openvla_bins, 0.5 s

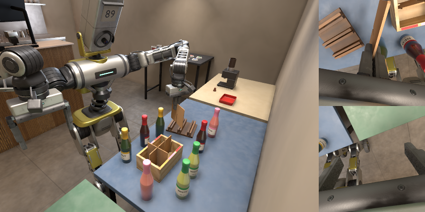R -316 80 492, -4 87 49, -68 34 -65, 110. L 85 5 882, -4 87 49, -90 18 -39, 2. Base. Camera 663, 4 -87 -49

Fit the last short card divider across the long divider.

128 128 128 128 128 128 255 99 151 77 131 65 92 0 128 128 128
